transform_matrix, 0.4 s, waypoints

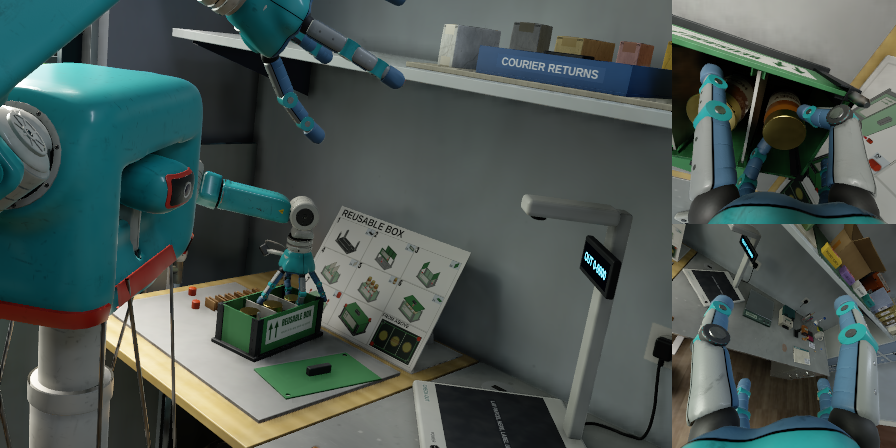R 409 -305 695, 75 51 -43, 54 -84 -4, 126, tips 0 -73 123, 72 0 123, 0 72 123, -72 0 123. L 232 645 88, 0 0 -100, -53 85 0, 41, tips 0 28 122, 81 0 120, 0 -27 122, -79 0 121. Base. Camera 486 -1010 730, -10 96 -26, 98 14 12
right matrix: 0.381 0.543 0.749 0.409 0.201 -0.839 0.506 -0.305 0.903 -0.043 -0.428 0.695; gripper: 0.126; thumb: 0.000 -0.073 0.123; index: 0.072 0.000 0.123; middle: 0.000 0.072 0.123; ring: -0.072 0.000 0.123
left matrix: -0.848 -0.529 0.000 0.232 -0.529 0.848 0.003 0.645 -0.001 0.002 -1.000 0.088; gripper: 0.041; thumb: 0.000 0.028 0.122; index: 0.081 0.000 0.120; middle: 0.000 -0.027 0.122; ring: -0.079 0.000 0.121
base: 0.000 0.000 0.000

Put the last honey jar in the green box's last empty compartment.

right matrix: 0.381 0.543 0.748 0.409 0.201 -0.839 0.506 -0.305 0.902 -0.042 -0.429 0.695
left matrix: -0.848 -0.529 -0.001 0.232 -0.529 0.848 0.002 0.645 -0.001 0.003 -1.000 0.095; gripper: 0.054; thumb: 0.000 0.034 0.122; index: 0.088 0.000 0.115; middle: 0.000 -0.034 0.122; ring: -0.086 0.000 0.116
base: 0.000 0.000 0.001
